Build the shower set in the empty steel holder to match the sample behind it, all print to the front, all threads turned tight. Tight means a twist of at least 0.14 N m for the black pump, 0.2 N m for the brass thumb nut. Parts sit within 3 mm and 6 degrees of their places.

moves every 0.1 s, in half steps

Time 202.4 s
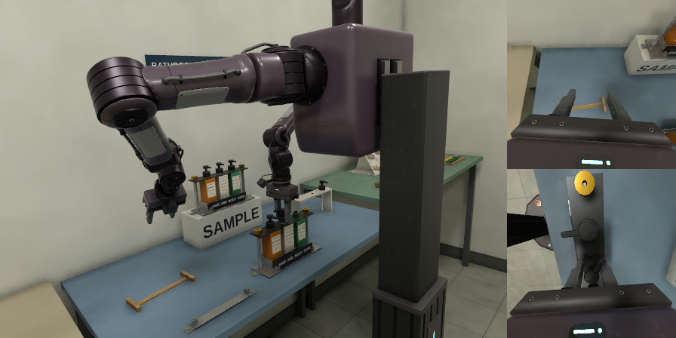C512 R519605526500600500432500574031e563490566 L423583490464577553582500557060e448491386

hold
hold
hold
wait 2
R503500500500546500500
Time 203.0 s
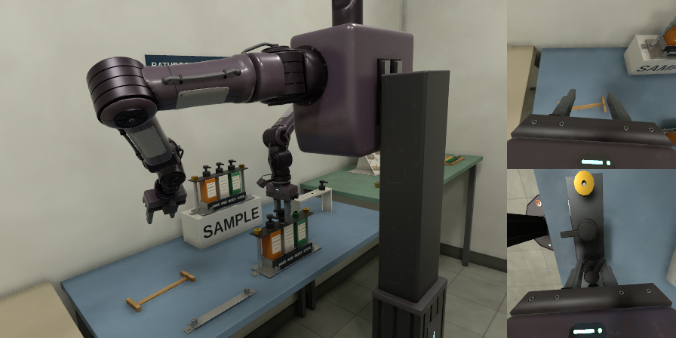C512 R519605526500600500436500576031e563490566 L423583490464577553582500557060e448491386

R503500500500592500500
R503500500500608500500
R503500500500608500500e517530504
R504500499500608500500
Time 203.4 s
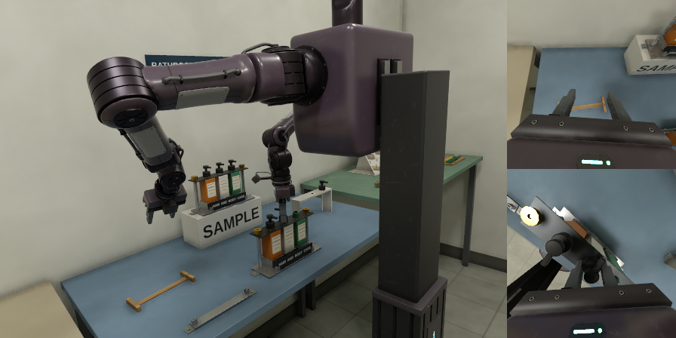C512 R519605526500600500511500599031e567496567 L423583490464577553582500557060e448491386

R504500499500610500500
R504500499500610500500e513526500
R502500499500608500500
R502500499500608500500
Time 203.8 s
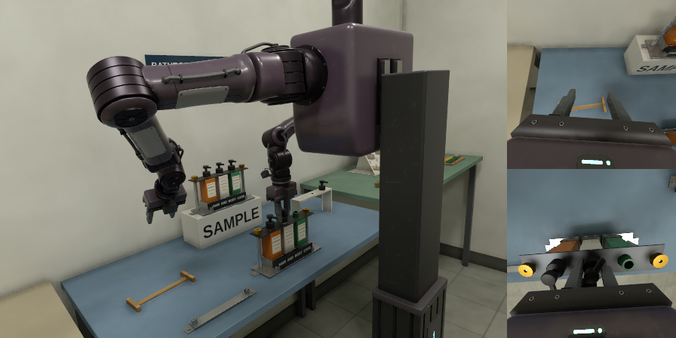C512 R519605526500600500580500559031e570502568 L423583490464577553582500557060e448490386

R502500499500610500500
R502500499498610501500
R502500499498608501500e512520498
R502500499500608500500
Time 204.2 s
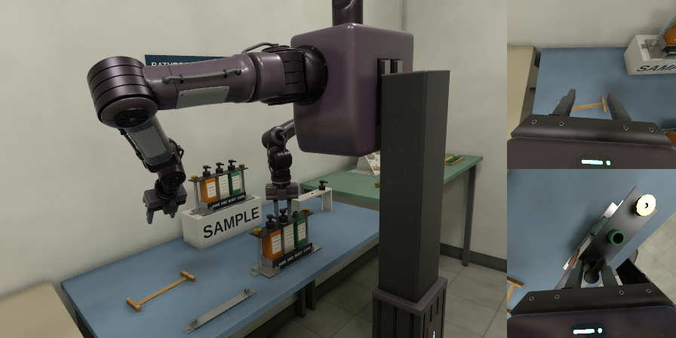C512 R520605526500600500598500481031e574508567 L423583490464577553582500557060e448490386

R502500499500608500500
R502500499501608502500e510514499
R502500499500610500500e503504500
R502500499500610500500e500502500
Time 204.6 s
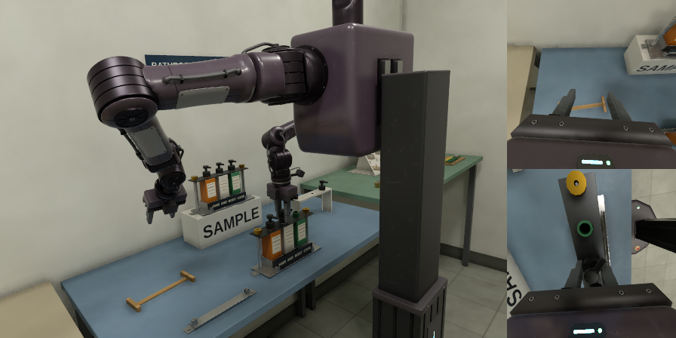C512 R520605526501600500552500415031e575511567 L423583490464577553582500557060e448490386

R500500500500608500500e498496501
R501500502498608501500
R501500502498604501500e498494501
R500500500500580500500
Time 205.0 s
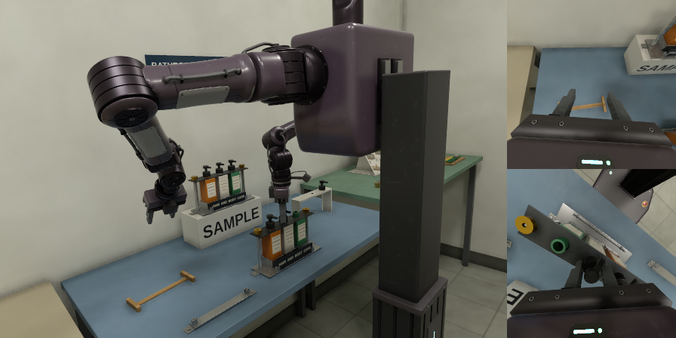C512 R520606526500600500486500401031e576511567 L423583490464577553582500557060e448490386

R500498500500550500500
R503498500500526500500
hold
hold
hold
